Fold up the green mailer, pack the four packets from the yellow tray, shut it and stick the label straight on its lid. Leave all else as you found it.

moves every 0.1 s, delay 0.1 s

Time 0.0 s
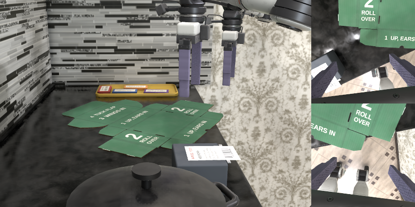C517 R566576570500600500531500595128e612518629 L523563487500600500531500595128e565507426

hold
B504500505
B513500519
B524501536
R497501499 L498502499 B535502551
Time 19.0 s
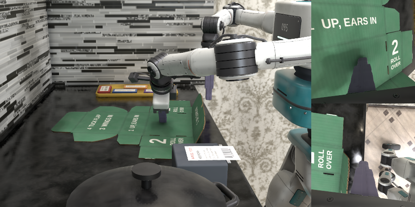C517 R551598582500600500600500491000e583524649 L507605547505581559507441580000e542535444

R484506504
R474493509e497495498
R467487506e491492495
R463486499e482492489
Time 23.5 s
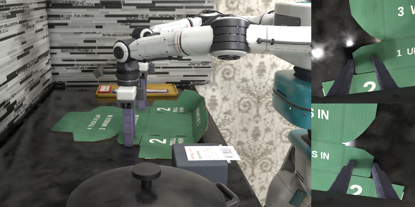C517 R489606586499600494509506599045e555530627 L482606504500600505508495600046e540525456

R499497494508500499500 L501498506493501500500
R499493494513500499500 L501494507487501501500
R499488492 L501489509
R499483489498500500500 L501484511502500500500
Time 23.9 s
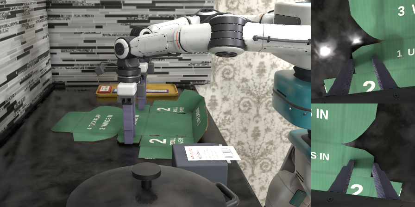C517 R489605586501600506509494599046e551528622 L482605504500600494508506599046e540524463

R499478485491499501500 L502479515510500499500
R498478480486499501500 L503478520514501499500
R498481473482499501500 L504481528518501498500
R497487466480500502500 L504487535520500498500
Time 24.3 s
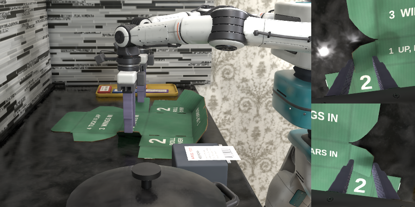C517 R489596582500600499510501600046e552526623 L482596507500600501508499600047e541521461

R496495467481500502500 L503495535519500498500e500503490
R497498467482500502500 L502498533518500499500e499508492
R498505468483500501500 L502505532517500499500e500516492
R498511471484500501500 L502512528516500499500
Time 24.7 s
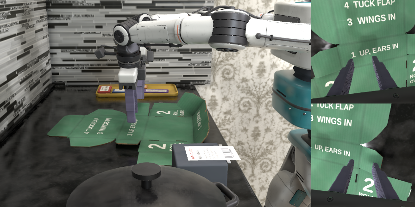C517 R487593568497596472509528596045e554529625 L483592522502596528508472596045e540522457

R498516479487500501500 L502515522513500499500
R498516485491500501500 L501516515509500499500
R499515492 L500515508
R499513497 L501513504
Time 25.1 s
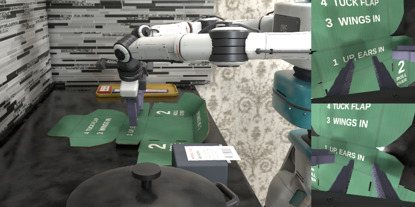C517 R487598558496589455508545589045e554536626 L484598532504589545508455589045e540531455

R500508500 L500507501
R500501501 L500502499
R500491503504500500500 L499491496495500501500
R501482508510500499500e496480496 L499482491490500501500
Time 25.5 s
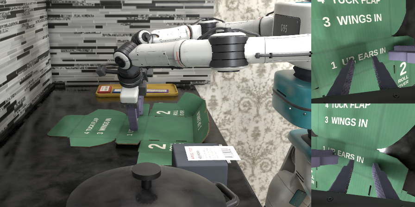C517 R486602557496588454508547588045e554538625 L484602533504588547508453588045e540533456

R502477517515500499500e493473493 L499477483485500501500
R502479525519500498485 L501479475482499501500
R498489524518500498500 L513486476488498501500
R493499520515500499500 L527492479496496501460
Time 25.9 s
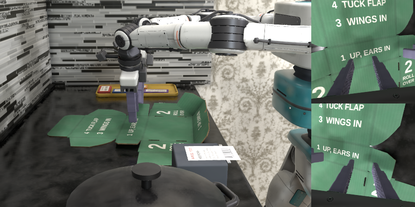C517 R487593564497596473509527596045e552528623 L484593526502596528508472596045e540523460

R491504518514500499500 L537500490501489501460
R491503517515500499500 L544508508503479501460e509483467
R493503514512500499500 L547514521504473501500e507481485
L545515527505472501500e505480500
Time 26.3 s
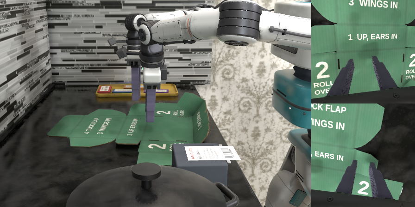C517 R484594572500600495509505599030e548525615 L499593522495596526491474596045e543515443

R499500502 L537516524504476501474
L527520516503482500500
L516518508502489500500
L507510503501495499500
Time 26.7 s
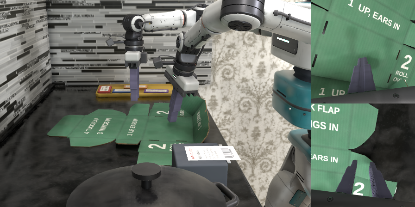C517 R483594574500600500509500600030e547524613 L515600532483595527459468586000e544508446

hold
hold
R511508507496500501515 L492486491498505500500
R521514513492500501500 L484473481496511499540
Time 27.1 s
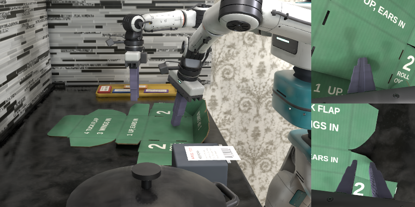C517 R483594574500600500509500600030e547524613 L516603532482595527455468583000e544508447

R516510510493501500500 L474476470494515498540
R506504503 L464489459493517497540
L457498451493518497540
L457500451492519498540
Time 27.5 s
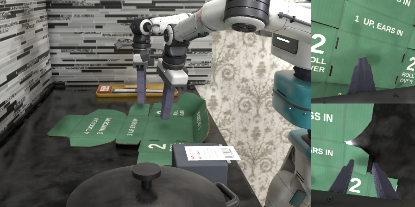C517 R489598578499600491510509599045e553527624 L508594523488597523470474592000e545510440

L459503454492519498520
L462508458493518498500
L469513464494515499500
L477514474495511500500
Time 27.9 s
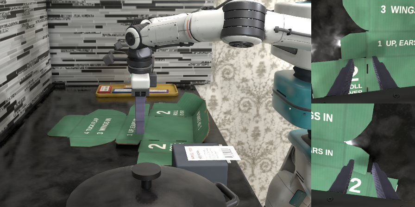C517 R489598578499600492510508599045e553527624 L489595502498599515495485599046e543517441

L488509487496506500500
L496503496
hold
hold
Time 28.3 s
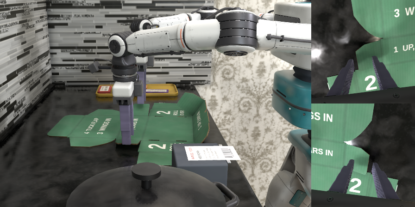C517 R489598578499600492510508599045e553527624 L481600493502600509509491599046e542521445

R500510497499499501500 L499510502501500501500
R499519495498499501500 L499518505502500501500
R499515493 L500514508
R499504491 L500503510500500500500
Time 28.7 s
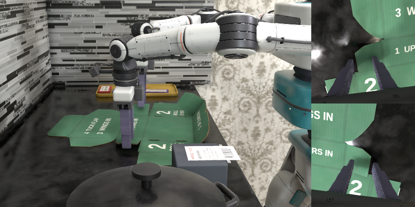C517 R489602577499600490509510599045e553529624 L481604493501599510509490599046e542523445

R500495491502500500500 L501492510498500500500
R500490491503500499500 L501485511497500500500e499488514
R499486487 L502482515
R499484483497500500500 L502482518503501500500
